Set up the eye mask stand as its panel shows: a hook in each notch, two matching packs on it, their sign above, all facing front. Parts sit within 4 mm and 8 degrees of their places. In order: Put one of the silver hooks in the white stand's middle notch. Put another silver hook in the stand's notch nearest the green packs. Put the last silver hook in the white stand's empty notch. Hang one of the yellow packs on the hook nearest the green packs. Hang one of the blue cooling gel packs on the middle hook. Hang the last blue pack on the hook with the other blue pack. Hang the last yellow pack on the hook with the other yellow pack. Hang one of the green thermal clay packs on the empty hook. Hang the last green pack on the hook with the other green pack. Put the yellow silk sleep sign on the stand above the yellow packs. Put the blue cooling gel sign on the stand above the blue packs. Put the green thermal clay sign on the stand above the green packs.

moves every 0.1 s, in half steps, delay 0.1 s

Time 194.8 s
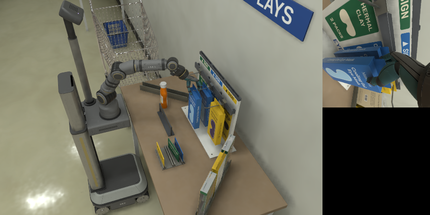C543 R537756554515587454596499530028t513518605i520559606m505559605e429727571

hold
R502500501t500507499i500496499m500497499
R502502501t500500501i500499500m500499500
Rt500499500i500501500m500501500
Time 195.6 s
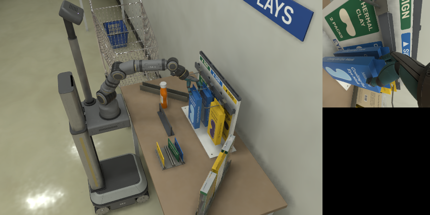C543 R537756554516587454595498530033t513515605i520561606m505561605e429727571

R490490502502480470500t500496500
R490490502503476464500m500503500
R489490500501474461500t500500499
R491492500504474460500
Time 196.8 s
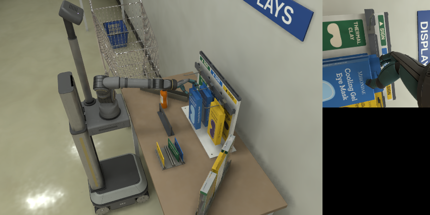C543 R535752554575562479561447559042t513512604i520567606m505566605e406733544

R507496499508484477500
R508500501506490487500
hold
hold
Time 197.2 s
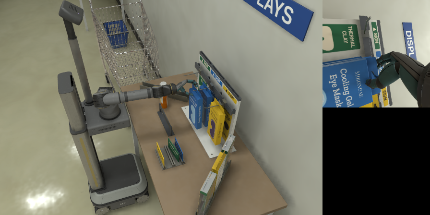C543 R535751554585551490546436562042t513512604i520567606m505566605e407748531

R502500501t500500501
hold
hold
hold
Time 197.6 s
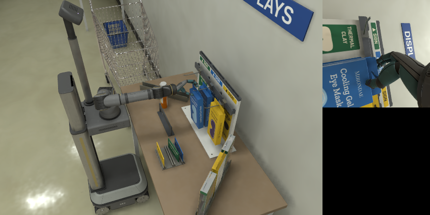C543 R536751554586551491545435562042t512512605i520567606m505566605e407749531

hold
hold
R498492506
R493482512t500501499
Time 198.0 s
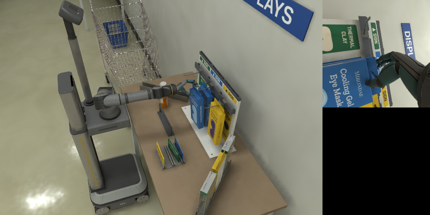C543 R536751554586551491545435562042t513512605i520567606m505566605e407749531

R486466522
R481452529498502504500
R481444533494510515500
R484442532491518525500t500499500
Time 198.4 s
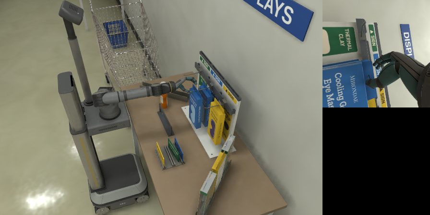C543 R534747556586551490545436562041t513513604i520567606m505566605e405745533

R488450517492524534500
R491458490496524533500
R494474449502520525500
R494490413509512515500
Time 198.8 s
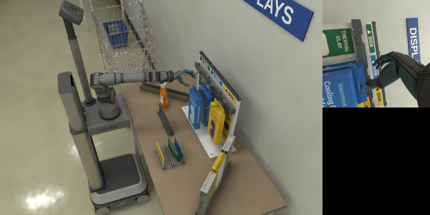C543 R531738559575563480561446558042t513512604i520567606m505566605e403727553

R495504387514508508500
R495514376515504505500
R501528376516504503500
R507542383514506502500
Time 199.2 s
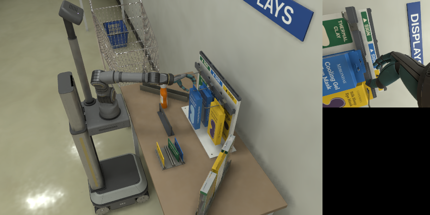C543 R529738543569569479568447551042t513512604i520567606m505566605e404728552

R519562397512508503500
R527580413509510504500
R535596434505512504500
R539606449503514503500
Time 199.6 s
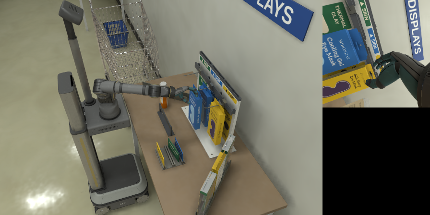C543 R531746526568572482570445545042t513512604i520567606m505566605e408735543

R543608460502514505500
R547606468500514504500
R551596474500516504500
R553586477498516504500
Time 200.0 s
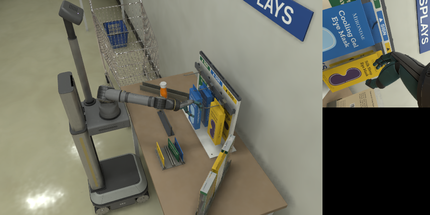C543 R538763518564573479575446539042t513512604i520567606m505566605e414742537

R557570483497518503500
R558558488497516503500
R551542494497514501500
R538526497497512501500
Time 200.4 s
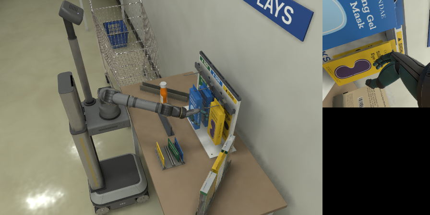C543 R546776514561574472579448532042t513512604i520567606m505566605e422747537

R524514500
hold
hold
hold
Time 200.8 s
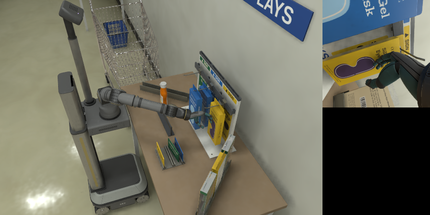C543 R551780514559574469581448529042t513512604i520567606m505566605e428748539

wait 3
R504500502
R507500503
R513500506
R515498506
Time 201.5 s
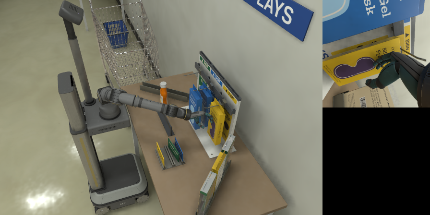C543 R552780514559574469581448529042t513512604i520567606m505566605e428748539

R513498506
R511498505
R507500503
R506500502
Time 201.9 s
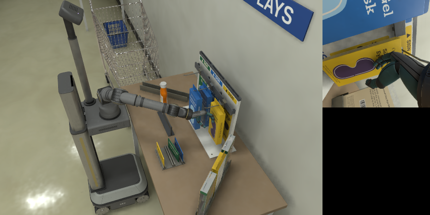C543 R554780515559574469581448529042t513512604i520567606m505566605e430748540

R504500502
hold
hold
R502500501
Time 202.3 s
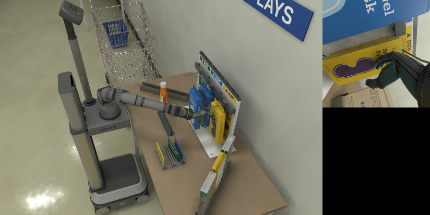C543 R555780515559574468581448528042t513512604i520567606m505566605e431749540

hold
hold
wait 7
R497500501
hold
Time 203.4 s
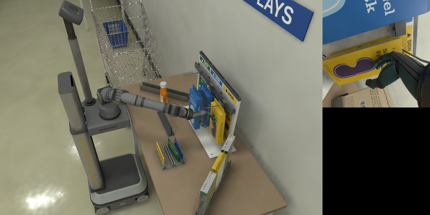C543 R555780515559574468581448529042t513512604i520567606m505566605e431749540

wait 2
R500498500
hold
R498498499
hold
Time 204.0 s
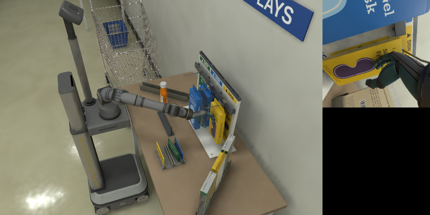C543 R554780515559574468581448529042t513512604i520567606m505566605e431749540

R498500499
R498500499
R494500499
R490500498
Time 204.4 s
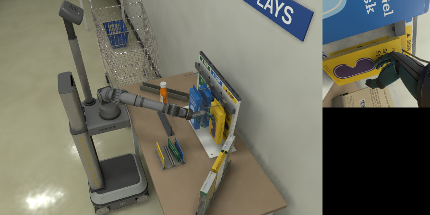C543 R554780514559574468581448529042t513512604i520567606m505566605e430749540

R488498497
R490500498
R490500498
R493500497
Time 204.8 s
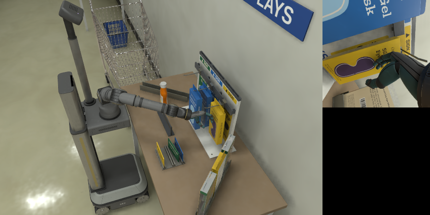C543 R552780514559574469581448529042t513512604i520567606m505566605e429748539

hold
hold
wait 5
R491500500
R478500499
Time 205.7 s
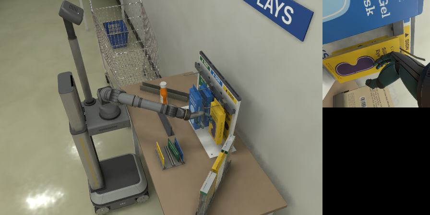C543 R551780513559574468581448529042t513512604i520567606m505566605e428748539

R455500498
R435500498
R418500504
R411500514
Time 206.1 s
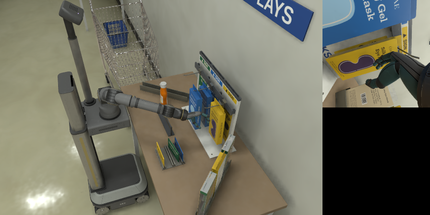C543 R546780513559574468581448528042t513512604i520567606m505566605e422746537

R413504534
R422504555
R438508578
R451508592
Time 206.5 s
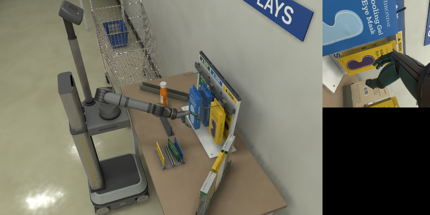C543 R532780517559574468581448528042t513512604i520567606m505566605e408742536

R461510601
R466510603
R475510598e484472528
R486508588500500500500e496478524
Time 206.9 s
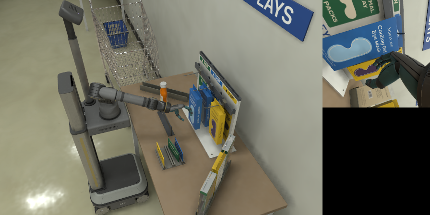C543 R524782532559574468581448528042t513512604i520567606m505566605e401736540

R500506565e510484517
R513504540e518490514
R515502522e517494507
Re510498502
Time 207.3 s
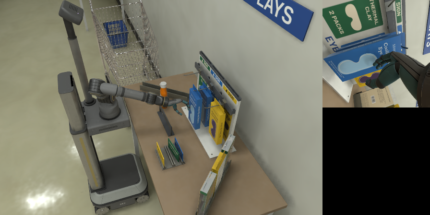C543 R523783544559574468581448528042t513512604i520567606m505566605e401733544

hold
hold
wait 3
R504498500
R508500501
